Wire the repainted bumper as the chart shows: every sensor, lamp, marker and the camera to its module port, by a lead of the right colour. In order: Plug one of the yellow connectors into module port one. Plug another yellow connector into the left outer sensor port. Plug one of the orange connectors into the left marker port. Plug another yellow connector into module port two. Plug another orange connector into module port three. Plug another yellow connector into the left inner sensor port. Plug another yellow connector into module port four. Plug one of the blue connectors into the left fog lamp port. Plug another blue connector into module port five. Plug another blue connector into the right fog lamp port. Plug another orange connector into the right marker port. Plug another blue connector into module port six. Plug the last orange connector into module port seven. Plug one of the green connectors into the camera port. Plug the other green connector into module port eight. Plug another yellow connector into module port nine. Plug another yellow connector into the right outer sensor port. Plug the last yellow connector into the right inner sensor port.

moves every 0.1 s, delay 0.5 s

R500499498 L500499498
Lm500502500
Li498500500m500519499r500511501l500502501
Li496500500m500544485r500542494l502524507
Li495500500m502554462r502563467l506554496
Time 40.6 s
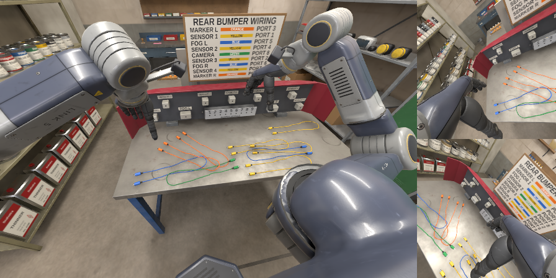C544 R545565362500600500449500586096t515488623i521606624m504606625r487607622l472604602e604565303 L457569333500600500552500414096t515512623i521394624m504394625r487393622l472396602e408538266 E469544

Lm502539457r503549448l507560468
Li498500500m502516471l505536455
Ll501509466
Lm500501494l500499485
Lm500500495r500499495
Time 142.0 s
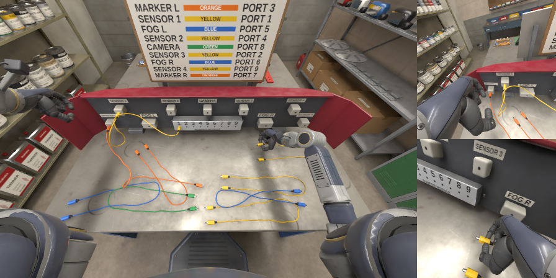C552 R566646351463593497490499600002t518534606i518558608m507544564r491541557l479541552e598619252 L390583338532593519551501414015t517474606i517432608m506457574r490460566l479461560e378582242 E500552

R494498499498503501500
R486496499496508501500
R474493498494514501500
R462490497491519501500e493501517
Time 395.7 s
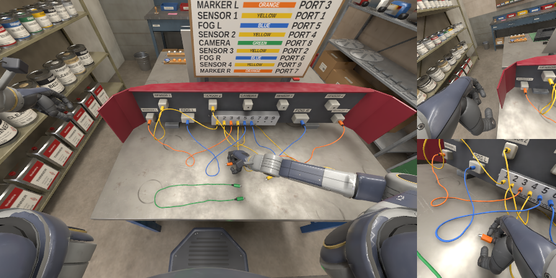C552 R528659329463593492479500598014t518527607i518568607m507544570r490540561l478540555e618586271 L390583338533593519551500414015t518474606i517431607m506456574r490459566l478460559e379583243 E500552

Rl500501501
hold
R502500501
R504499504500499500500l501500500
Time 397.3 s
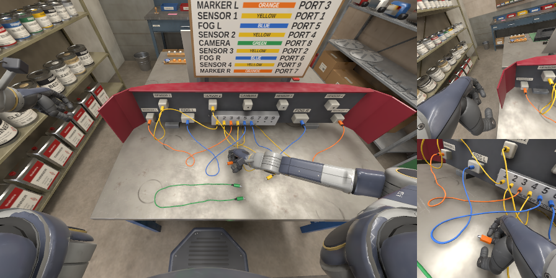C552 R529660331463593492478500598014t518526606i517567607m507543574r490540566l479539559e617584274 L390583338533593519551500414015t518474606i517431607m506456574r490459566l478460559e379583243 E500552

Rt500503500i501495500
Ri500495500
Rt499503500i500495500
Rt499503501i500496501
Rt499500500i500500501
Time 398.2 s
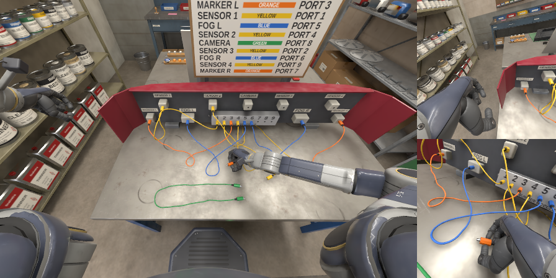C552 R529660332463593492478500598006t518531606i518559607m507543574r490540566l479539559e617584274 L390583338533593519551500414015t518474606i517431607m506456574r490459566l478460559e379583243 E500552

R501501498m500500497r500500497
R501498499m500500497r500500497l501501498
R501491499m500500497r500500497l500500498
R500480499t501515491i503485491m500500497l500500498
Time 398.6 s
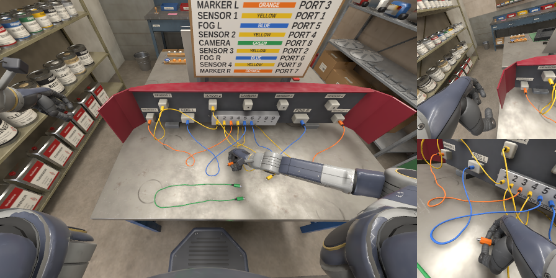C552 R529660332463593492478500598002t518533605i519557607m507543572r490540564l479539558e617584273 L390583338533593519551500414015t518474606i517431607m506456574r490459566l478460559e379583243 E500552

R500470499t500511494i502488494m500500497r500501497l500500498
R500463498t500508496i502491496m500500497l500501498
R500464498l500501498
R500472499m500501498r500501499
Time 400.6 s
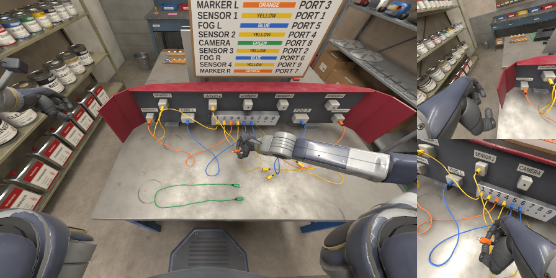C552 R534636335461592494506510599003t518534606i518558608m507545562r490543556l478542551e621569275 L390583338533593519551500414015t518474606i517431607m506456574r490459566l478460559e379583243 E500552

R520498511493526505500t501508496i502490494
R521502510493526506500
R520506510494527507500
R519507510495527506500t500508496
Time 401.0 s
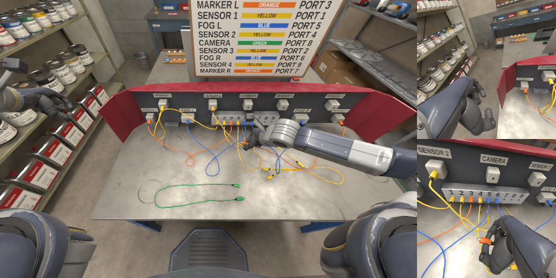C552 R543631340456590498545524586003t518534606i518558608m507545562r490543556l478542551e620568276 L390583338533593519551500414015t518474606i517431607m506456574r490459566l478460559e379583243 E500552

R518507509495527506500
R517507508495527507500
R517507509495527507500e495513503
R516507510496526506500
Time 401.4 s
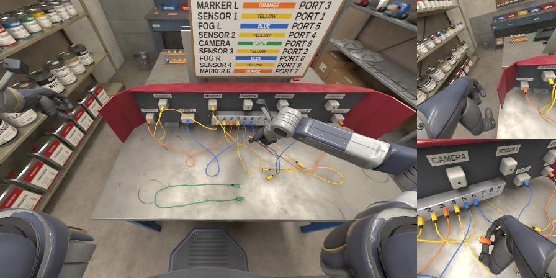C552 R551630346450586508572537559003t519534606i520558608m507545562r490543556l478542551e619570277 L390583338533593519551500414015t518474606i517431607m506456574r490459566l478460559e379583243 E500552

R514508511497523505500t501509496i501489494
R511509514497517504500t501508496i501490494
R507510517498510503500i500490494
R504510518499505501500
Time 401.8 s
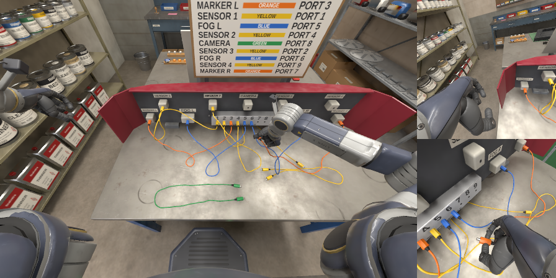C552 R559633351447582523585549522003t518534606i520558608m507545562r490543556l478542551e618574278 L390583338533593519551500414015t518474606i517431607m506456574r490459566l478460559e379583243 E500552

R501509517
R500506512
R500504507
hold
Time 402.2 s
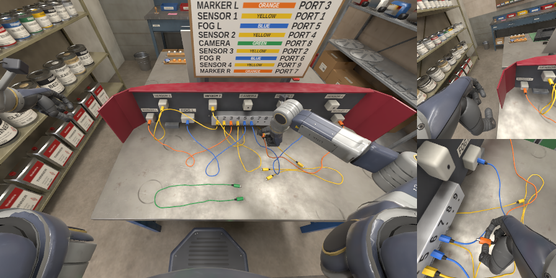C552 R565637357451579536582556490003t518534606i522557608m507545562r490543556l478542551e615578280 L390583338532593519551500414015t518474606i517431607m506456574r490459566l478460559e379583243 E500552

R501500500501500500500
hold
hold
hold
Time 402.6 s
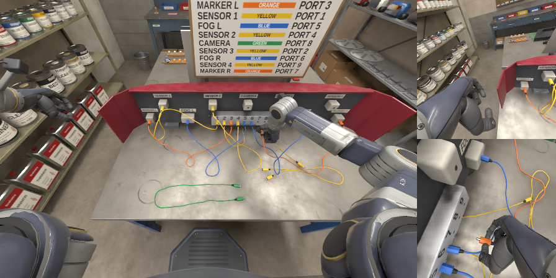C552 R566641364451579537581556486003t519533606i520557608m507545562r490543556l478542551e611579285 L390583338532593519551500414015t518474606i517431607m506456574r490459566l478460559e379583243 E500552

hold
hold
R500500506
R500500514501499500500
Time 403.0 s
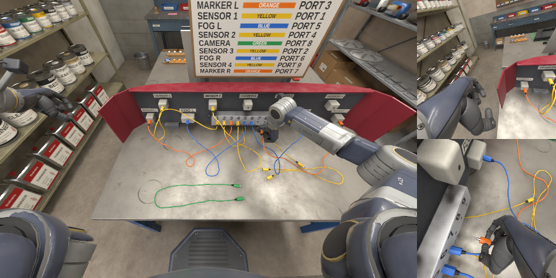C552 R566641365451579537581557486003t519533606i520557608m507545562r490543556l478542551e611580285 L390583338532593519551500414015t518474606i517431607m506456574r490459566l478460559e379583243 E500552

R500500518502498500500
R501500519501498500500
R500500517
R500499513
R501499509501500500500
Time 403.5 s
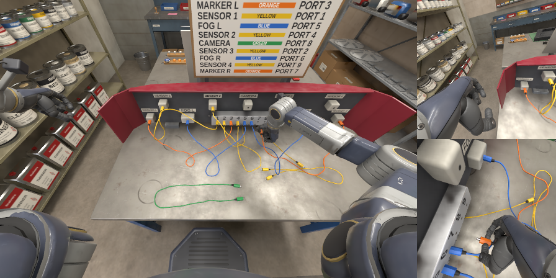C552 R566642366451579537581557486003t519533606i520557608m507545562r490543556l478542551e610580286 L390583338533593519551500414015t518474606i517431607m506456574r490459566l478460559e379583243 E500552

R501499507
R501498506
R500498506
R499498508t502510495i501488494
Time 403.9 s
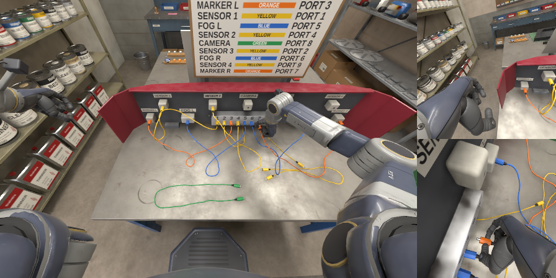C552 R566642374450579537582557489003t519533606i520557608m507545562r490543556l478542551e606579291 L390583338532593519551500414015t518474606i517431607m506456574r490459566l478460559e379583243 E500552

R498498509t503512494i502487492
R499498510t503514493i503485491
R500498510t504516491i504484489
R500498509t504518490i504482488
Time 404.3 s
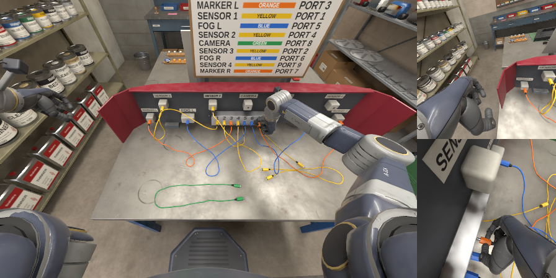C552 R566642378450578537582557489003t518534606i520558608m507545562r490543556l478542551e604578293 L390583338532593519551500414015t518474606i517431607m506456574r490459566l478460559e379583243 E500552

R499499508t503518489i504481488
R499499506
R499498506t504518490
R500498502
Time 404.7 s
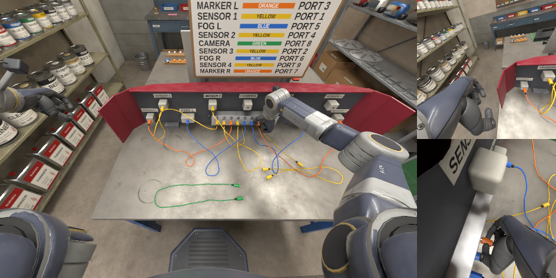C552 R566642381451579537582557489003t517534605i518557607m507545562r490543556l478542551e602578296 L390583338533593519551500414015t518474606i517431607m506456574r490459566l478460559e379583243 E500552

R500500497
R500500496
R501500495
R500500498
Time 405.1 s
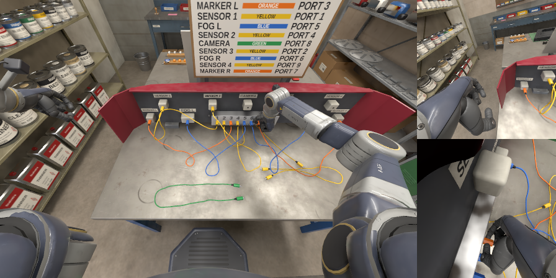C552 R566642382451579537582557489002t515535605i519558607m507545562r490543556l478542551e602578296 L390583338532593519551500414015t518474606i517431607m506456574r490459566l478460559e378583244 E500552

R500500500t503515492i503485491
hold
R500500500t503514492
Rt502509495i502489494m500500499r500501499
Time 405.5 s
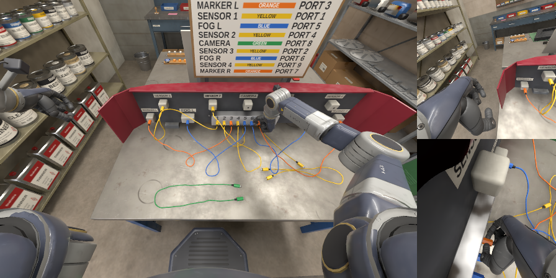C552 R566641381451578538582557489002t516535606i519558607m507545562r490543556l478542551e603578294 L390583338532593519551500414015t518474606i517431607m506456574r490459566l478460559e379583243 E500552

Ri502490495
Rt502507497i502491496m500499500
Rt501503499i501497499m500500501r500499500
R501500498t500499500i499500500
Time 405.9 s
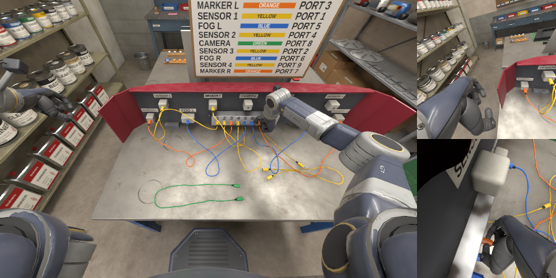C552 R566641381450578538582557489002t517534606i518558607m507545562r490543556l478542551e603578295 L390583338533593519551500414015t518474606i517431607m506456574r490459566l478460559e379583243 E500552

Rt500498500i499501499
R500501498t500497500i500502499
Rt500496500i500504499
Rt500492501i499509500m500499505r500499502l500498504
Rt500495500m500498507r500498506l500499503
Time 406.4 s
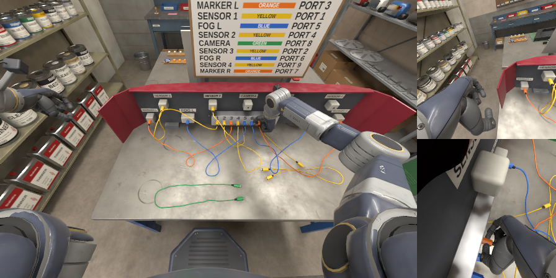C552 R566641381450578538582557489003t517534606i519559608m507545562r490543555l478542551e603578295 L390583338533593519551500414015t518474606i517431607m506456574r490459566l478460559e379583243 E500552

Ri499504500m500498507r500499505l501498505
R501498499m499500506l501499503
R503496498r500501504
R505493496m500500503l500500502
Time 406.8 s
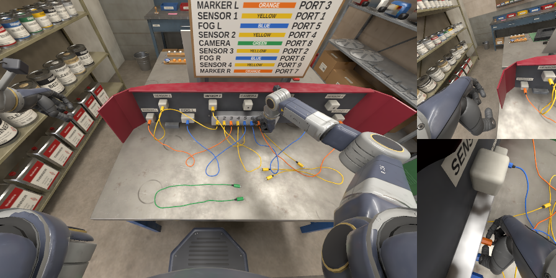C552 R566642380450578537582557489008t517530606i518561607m507545563r490542555l478542551e603578294 L390583338533593519551500414015t518474606i517431607m506456574r490459566l478460559e379583243 E500552

R507488491r500500502
R509483485r500500502l500500502
R506480475500502500500e516496485
R500480466499505498500r500499501l501500501e515496485
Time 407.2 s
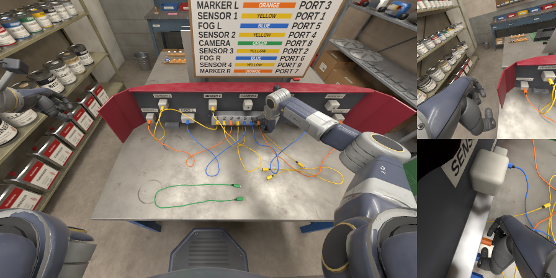C552 R566641380450578537582557489016t517525606i517568607m506543572r490541561l478539556e603578294 L390583338533593519551500414015t518474606i517431607m506456574r490459566l478460559e379583242 E500552

R490484462499512496500r500499501l501500501
R480490460498519494500
R473494460497524492500
R470496461496527490500
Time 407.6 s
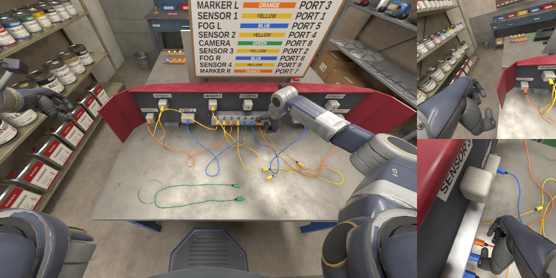C552 R569636375451578538582557489016t517525606i517568607m506543574r490541565l478539558e607576291 L390583338533593519551500414015t518474606i517431607m506456574r490459566l478460559e379583242 E500552

R469497461495528490500e471489531
R468497461495528491500e467479533
R468498462494528491500e462475533
R469501462492529492500e458478530
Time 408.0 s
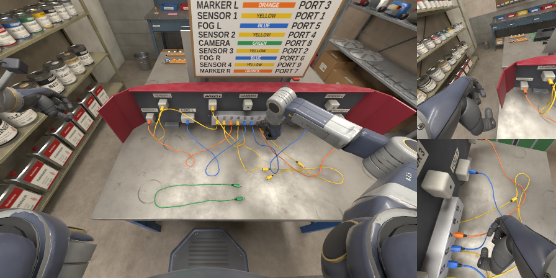C552 R564630360465582545581551470016t517525606i517568607m506543574r490540566l479539559e611574287 L390583338532593519551500414015t518474606i517431607m506456574r490459566l478460559e378583243 E500552

R470505463491529493500e461480524
R470508464491528494500e461484520
R470510465491528495500e464487516
R471511465490529496500e469492512
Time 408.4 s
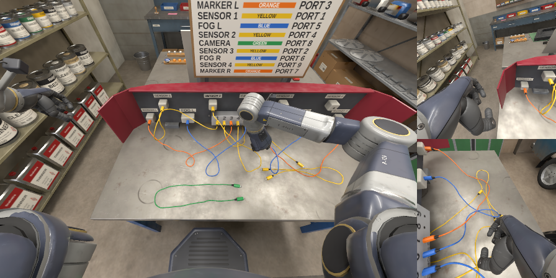C552 R552629343497588548568537436016t517525606i517568607m506543574r490540566l479539559e601569299 L390583338532593519551500414015t518474606i517431607m506456574r490459566l478460559e379583243 E500552

R472512465489529498500e478505507
R472513466489528499500
R476515470491525499500
R482518476493520499500
